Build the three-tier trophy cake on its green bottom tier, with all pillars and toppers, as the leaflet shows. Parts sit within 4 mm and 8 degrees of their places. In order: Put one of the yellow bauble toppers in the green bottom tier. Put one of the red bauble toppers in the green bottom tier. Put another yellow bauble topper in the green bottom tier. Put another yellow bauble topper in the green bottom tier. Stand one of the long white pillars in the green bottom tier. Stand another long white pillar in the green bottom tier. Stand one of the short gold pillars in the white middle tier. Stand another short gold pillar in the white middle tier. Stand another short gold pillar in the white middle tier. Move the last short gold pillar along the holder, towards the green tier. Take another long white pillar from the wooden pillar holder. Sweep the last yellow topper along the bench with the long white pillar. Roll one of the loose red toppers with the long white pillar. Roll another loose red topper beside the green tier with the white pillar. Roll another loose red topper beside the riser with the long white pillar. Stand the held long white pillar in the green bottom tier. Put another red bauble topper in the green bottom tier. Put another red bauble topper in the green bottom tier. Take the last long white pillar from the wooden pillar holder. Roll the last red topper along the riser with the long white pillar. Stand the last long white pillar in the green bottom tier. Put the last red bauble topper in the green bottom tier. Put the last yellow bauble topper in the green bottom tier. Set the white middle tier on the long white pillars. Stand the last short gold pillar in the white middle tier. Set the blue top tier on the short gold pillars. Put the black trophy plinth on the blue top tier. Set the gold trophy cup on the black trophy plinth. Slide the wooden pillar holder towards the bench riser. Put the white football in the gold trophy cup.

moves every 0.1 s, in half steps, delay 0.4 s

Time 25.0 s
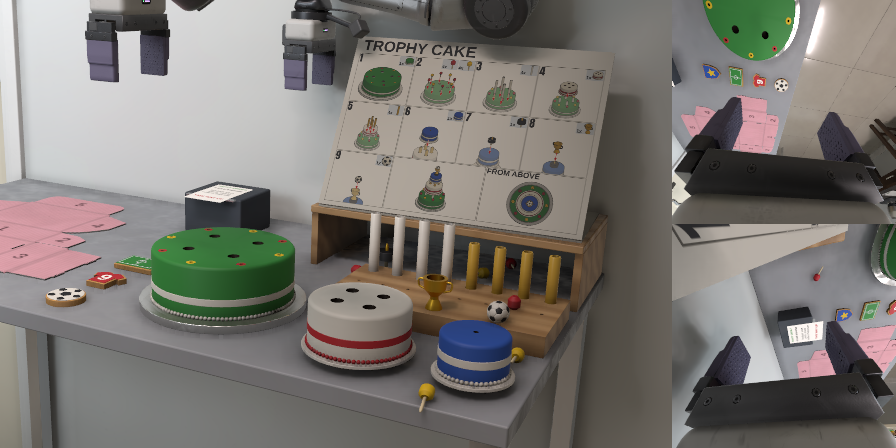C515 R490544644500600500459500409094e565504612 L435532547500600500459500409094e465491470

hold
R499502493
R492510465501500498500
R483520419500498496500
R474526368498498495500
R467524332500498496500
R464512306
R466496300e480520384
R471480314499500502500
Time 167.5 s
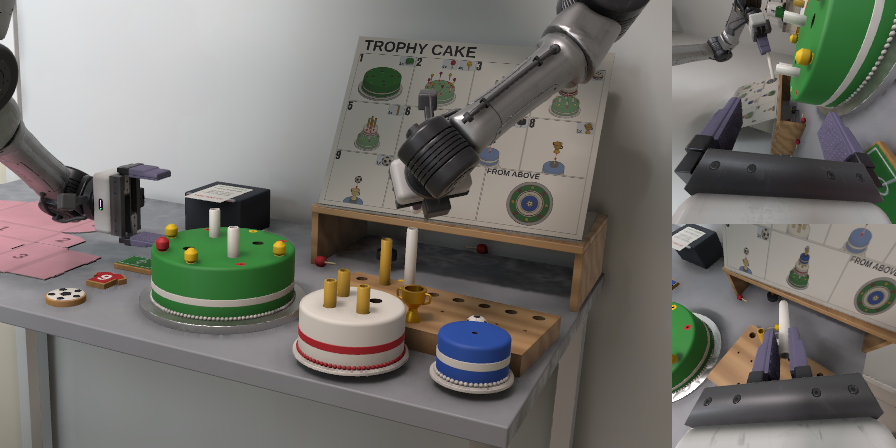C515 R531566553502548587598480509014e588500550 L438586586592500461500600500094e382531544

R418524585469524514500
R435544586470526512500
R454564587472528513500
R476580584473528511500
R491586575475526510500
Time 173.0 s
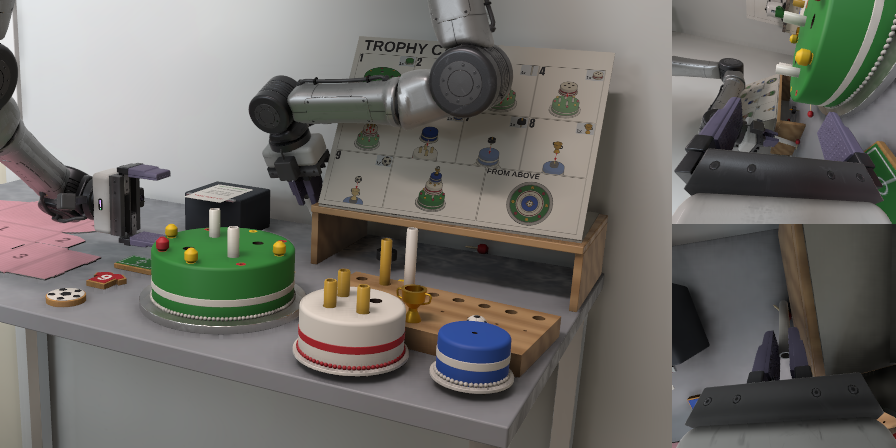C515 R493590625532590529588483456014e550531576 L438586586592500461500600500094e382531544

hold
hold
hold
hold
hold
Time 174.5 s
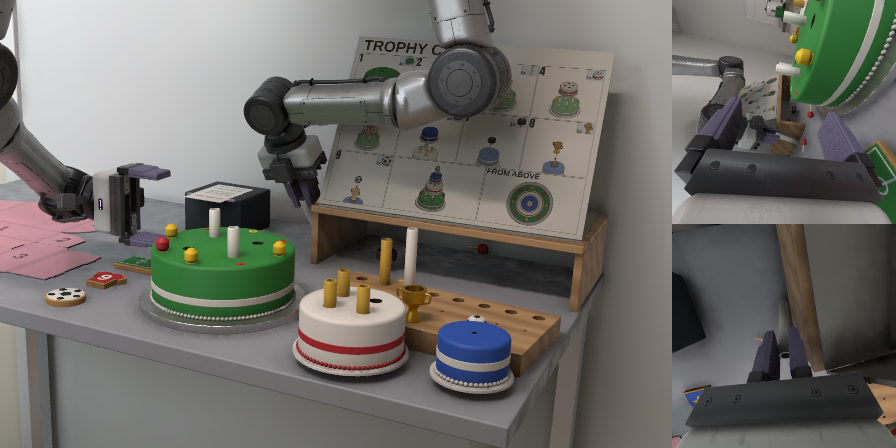C515 R492590621532590529588483456014e549531574 L438586586592500461500600500094e382531544

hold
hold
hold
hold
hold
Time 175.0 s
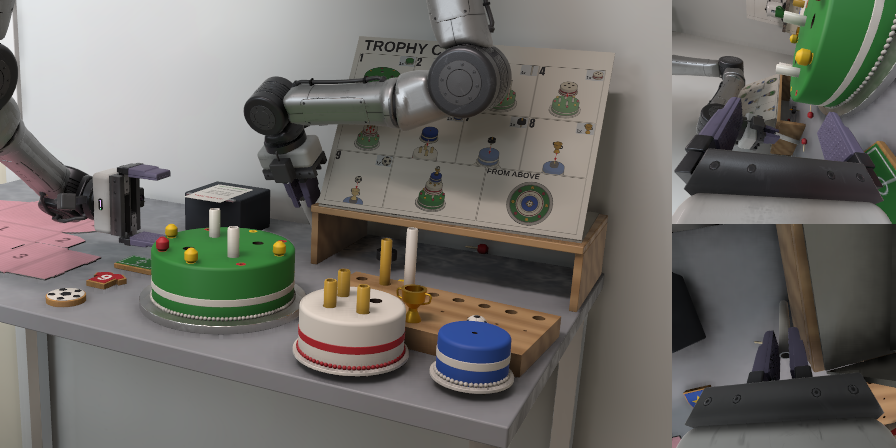C515 R492590621532590529588483456014e549531574 L438586586592500461500600500094e382531544

R487480494
R475460488
R466438479497500501500
R467422476494500504500
R475408464489500510500
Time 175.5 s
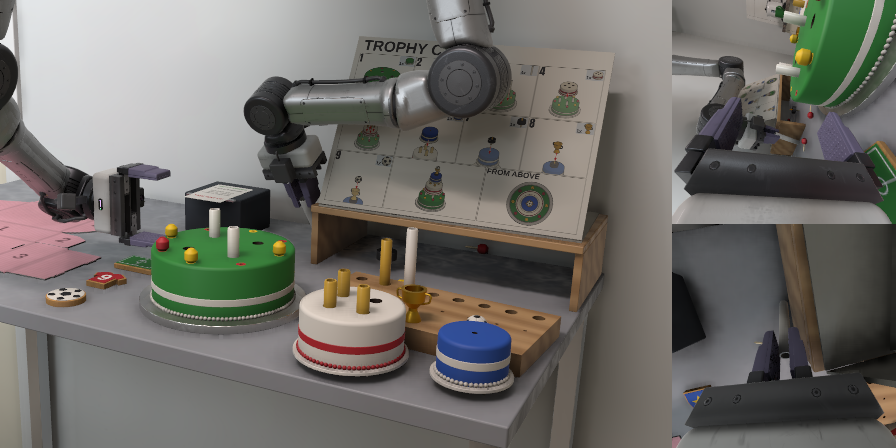C515 R492590621532590529588482456014e549531574 L438586586592500461500600500094e382531544

R486406451484500515500
R489424430482500516500
R487446410481500517500e502486439
R482472392481500517500e507480424
R481492381482500516500e514472423
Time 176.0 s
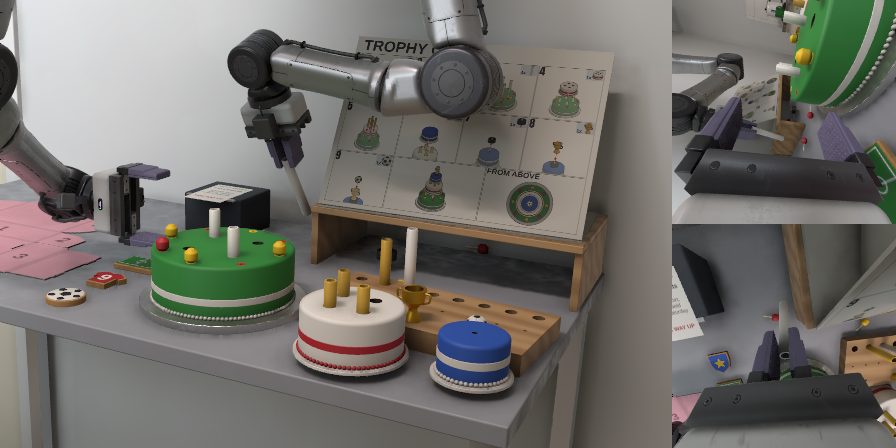C515 R484570614527593524589485457014e546532571 L438586586592500461500600500094e382531544

R480500378482500516500e519466427
R481502381481500517500e524464431
R483502395476500522500e527466444
R487506416475500524500e528470460
R491516449483500516500
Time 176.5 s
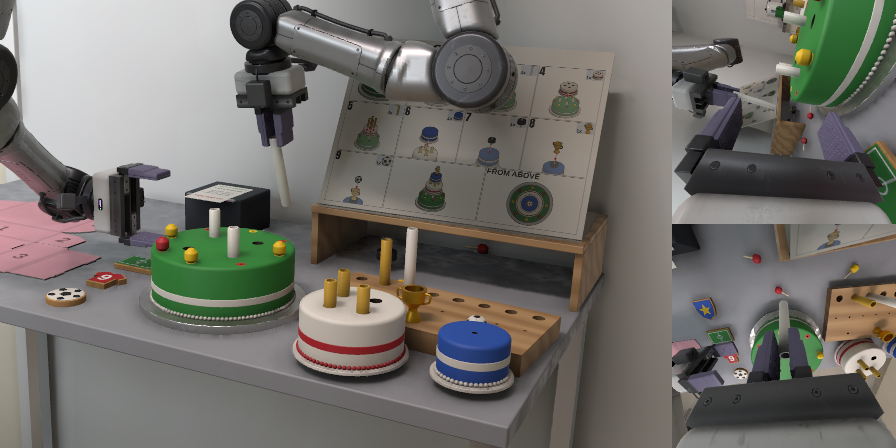C515 R480560588513599507591492459014e548527555 L438586586592500461500600500094e382531544

R496524476491500509500
R497518492
R501508498497500501500
hold
hold
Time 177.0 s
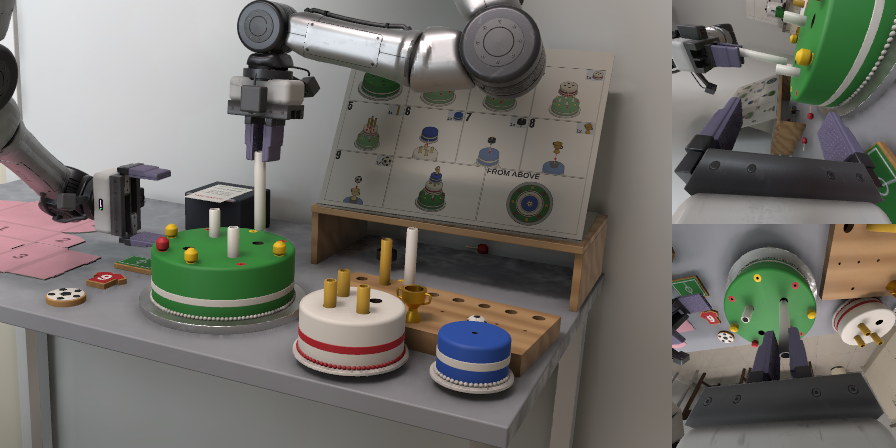C515 R477562566496599490592500460014e555519543 L438586586592500461500600500094e382531544

hold
R500508500
R500516500
R502518501501500498500
R502516501
hold
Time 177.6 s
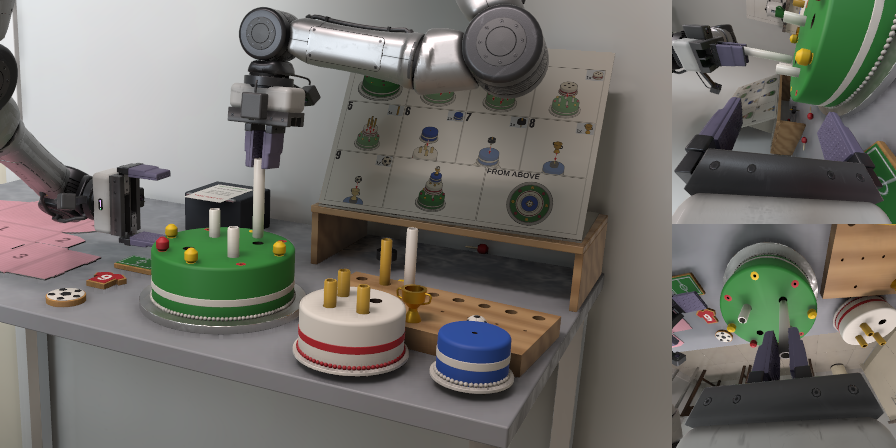C515 R477564566495599488592500460014e556519543 L438586586592500461500600500094e382531544

hold
R500500500
hold
R500504500
R500522500
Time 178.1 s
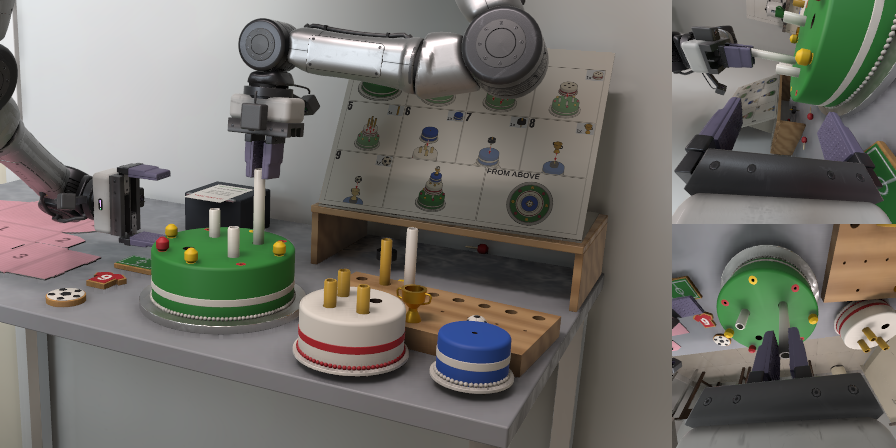C515 R477568566496599489592499460014e556519544 L438586586592500461500600500094e382531544

R500544500
R500560500
R500564500
R500552500e495504506
R500536500499500502511e495502502
R500520500
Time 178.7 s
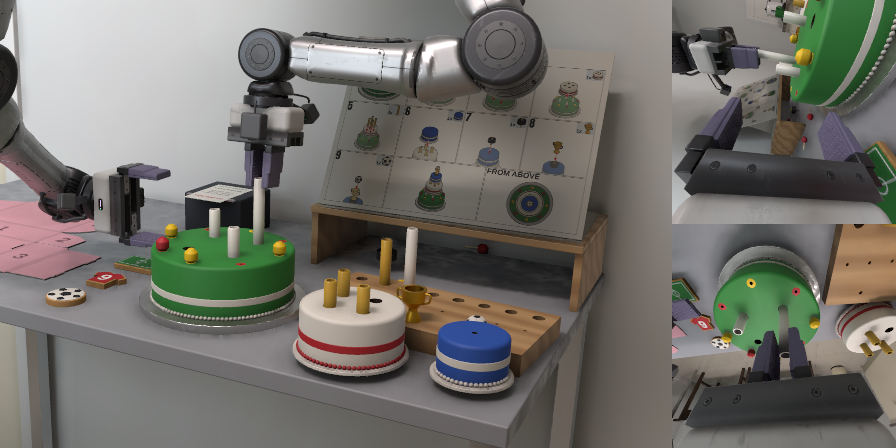C515 R477573566496599489592499460014e556520545 L438586586592500461500600500094e382531544

hold
hold
hold
hold
hold
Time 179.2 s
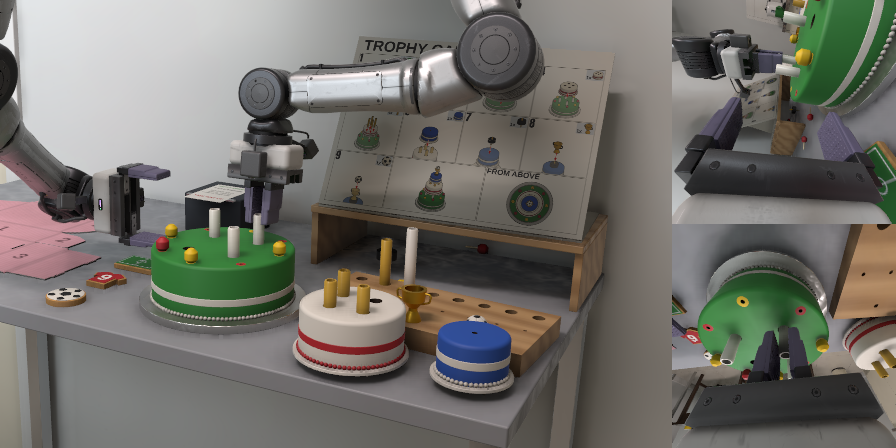C515 R477585566495599488592500460014e555521547 L438586586592500461500600500094e382531544

hold
hold
hold
hold
hold
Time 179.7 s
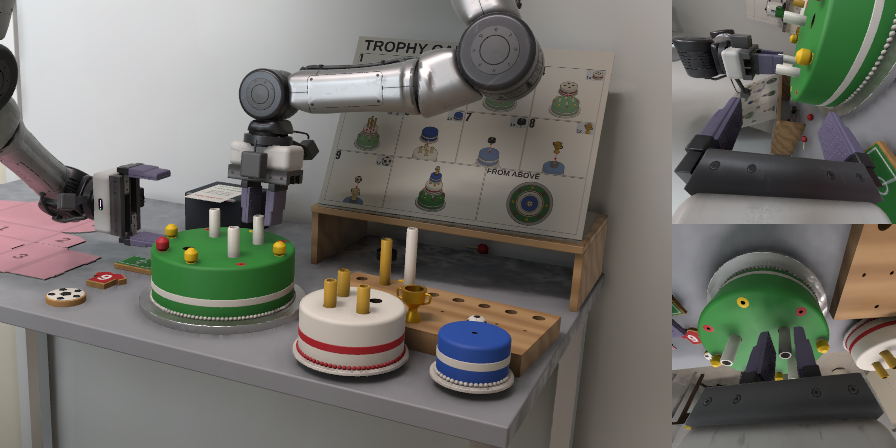C515 R477585566495599488592500460025e555521547 L438586586592500461500600500094e382531544

hold
R498496499
R497478496501502498500
R494462488501506498500
R484470468502518496500
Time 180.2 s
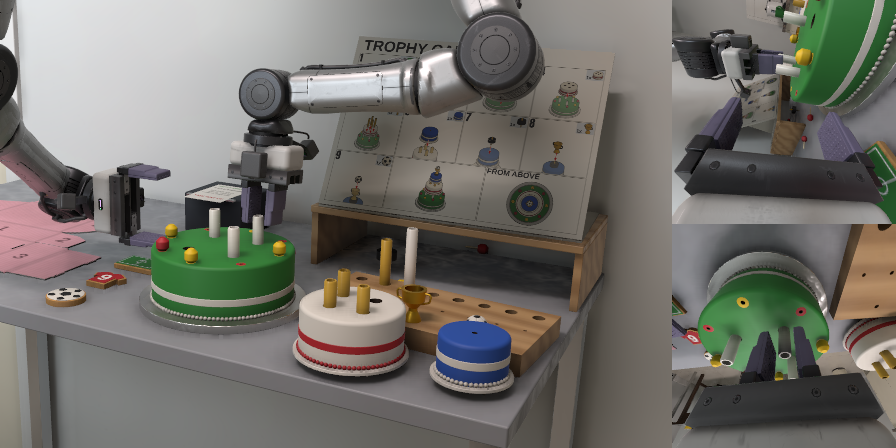C515 R477585566495599488592500460025e555521547 L438586586592500461500600500094e382531544

R475486446503532493500
R463496429503546488500
R460498430504558486500
R472500467506568487500
R490500513509572486500
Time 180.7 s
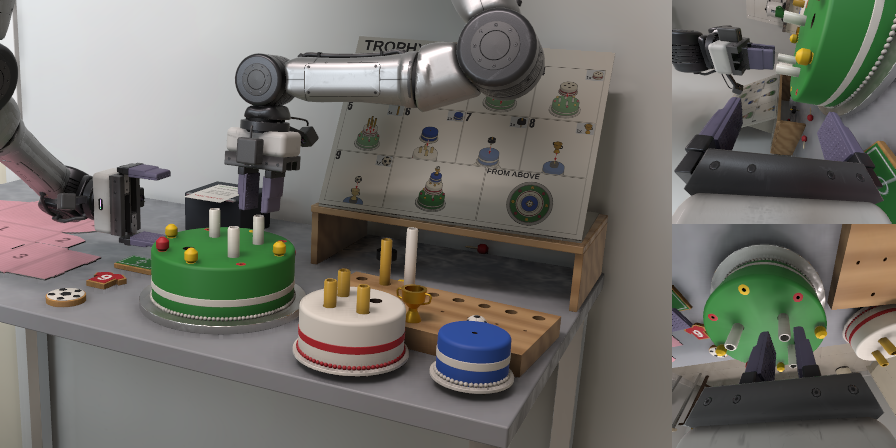C515 R475579563496599490589499454025e554520542 L438586586592500461500600500094e382531544

R509500566510572487500e448486469
R519502600510572487500
R528512619512570488500
R530522623512566488500
R537536619511558490500
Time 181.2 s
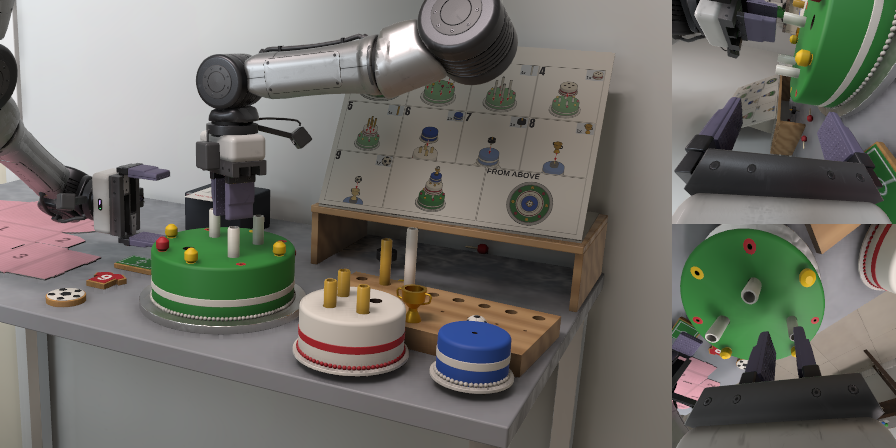C515 R468579552503600495552494415025e539512524 L438586585592500461500600500094e382531544

R537550613510550494500
R539560609512542494500
R541564606512538494500
R538562598509534495500
R534556587508530497500
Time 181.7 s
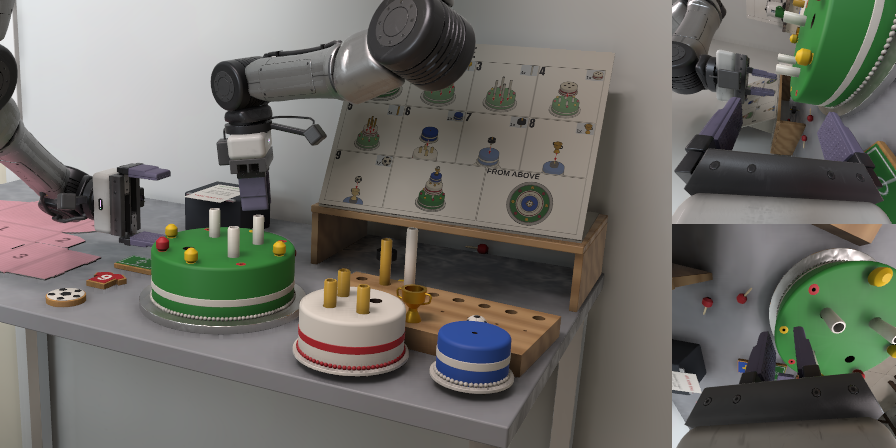C515 R475583582512599500492501400025e526516527 L438586586592500461500600500094e382532544

R526542566505522498500
R516526541504514497500
R507512519503506499500
R502504505
R503500499500500500500
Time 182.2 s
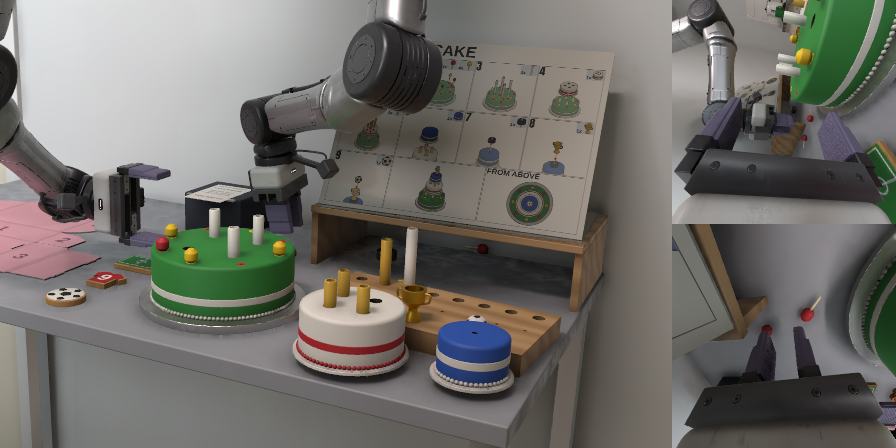C515 R485600609517598503458510410025e519526543 L438586586592500461500600500094e382532544

R501500498
hold
hold
R504518502
R507538503
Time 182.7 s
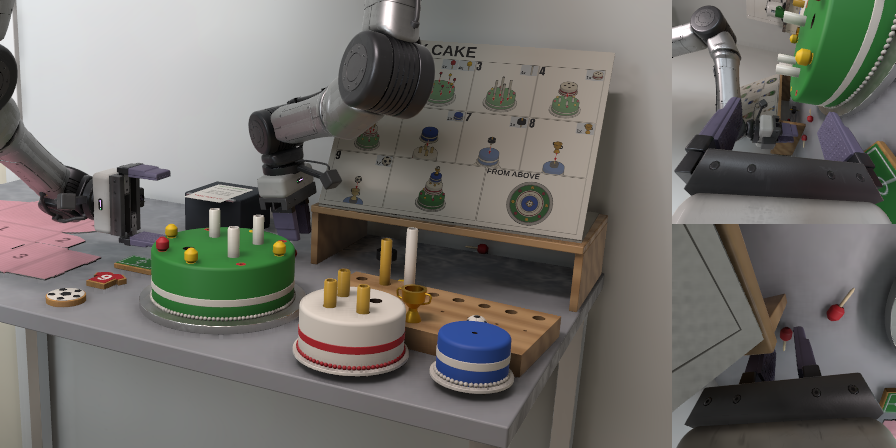C515 R487603614518598504453512413025e518528547 L438586586592500461500600500094e382532544

R507542503
R505534503
R502520501
hold
hold
R500500500500500500497
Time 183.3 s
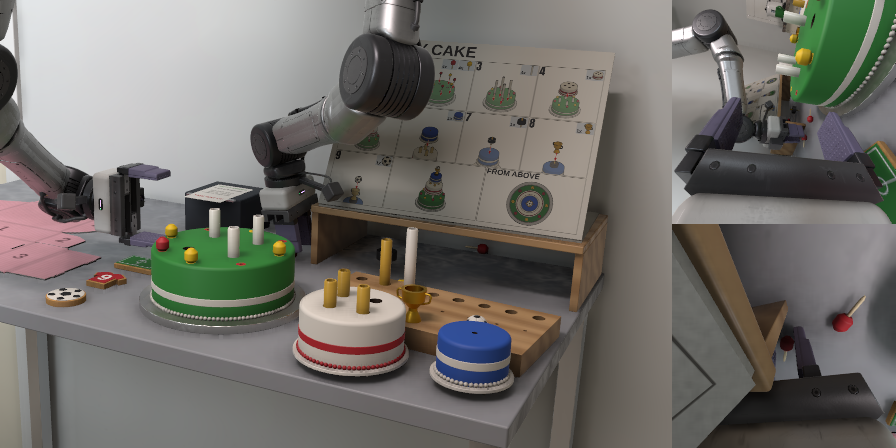C515 R488609615518598504453512413025e518529550 L438586586592500461500600500094e382532544

R500500500500500500496
hold
hold
R500500500500500500497
hold
R500500500500500500497
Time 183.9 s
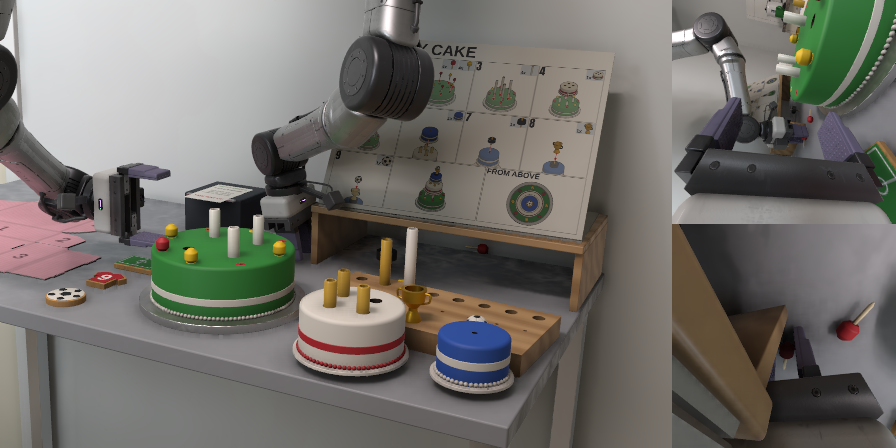C515 R489612615518598504453512413025e518530551 L438586586592500461500600500094e382532544

hold
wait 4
R496474500
R488448497500498500500
R476440489497482501500
R464444483496460503500
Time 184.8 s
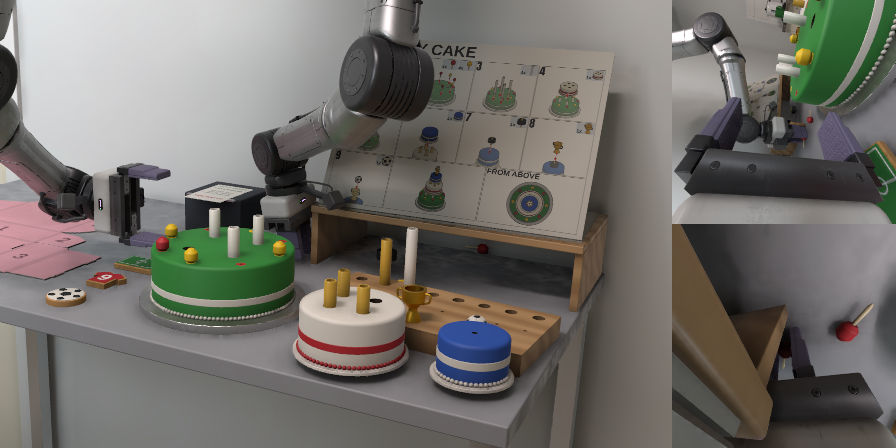C515 R489612615518598504453512413018e518530551 L438586586592500461500600500094e382532544

R447448477494434504500
R432452470491414505500
R427454468488406506500e528506520
R426454465488404506500
R424454464488404506500
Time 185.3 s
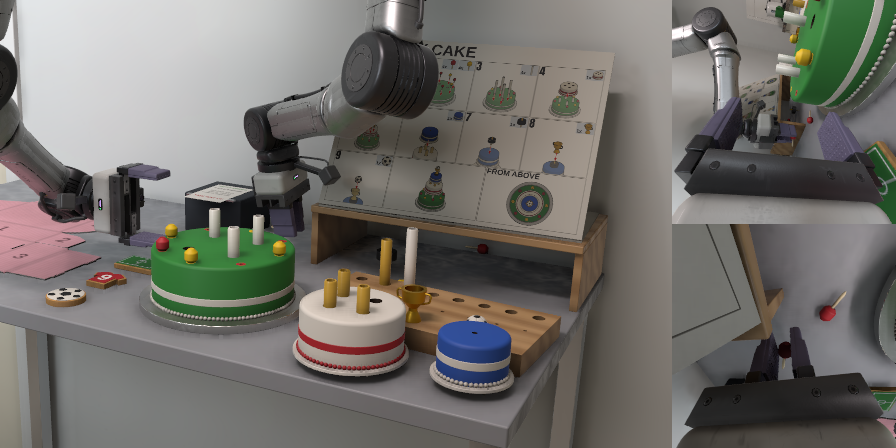C515 R484601613516599505465511407018e520528547 L438586586592500461500600500094e382532544

R426454465490402506500
R428456466490404506500
R427458468488412506500
R424468482491436505500e460512543
R424478497494464504500
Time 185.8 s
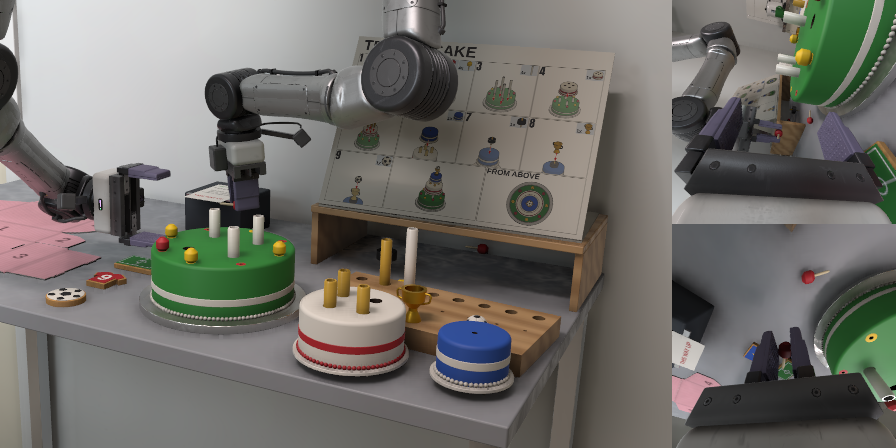C515 R465588604507600506546502411018e527530553 L438586586592500461500600500094e382531544

R437484508497484501500
R455482512
R474476508
R488470497
R491470487
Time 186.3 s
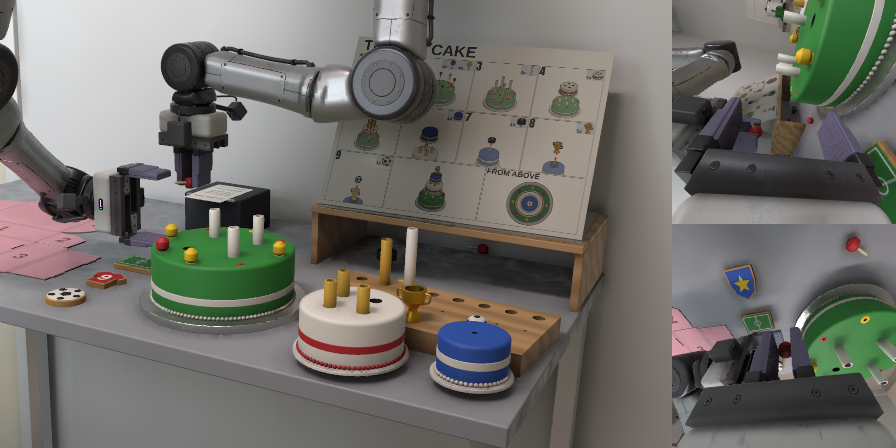C515 R445578598500600500591500459018e520534565 L438586586592500461500600500094e382531544

R492476479
R496486480
R507494486
R530496488
R550500484
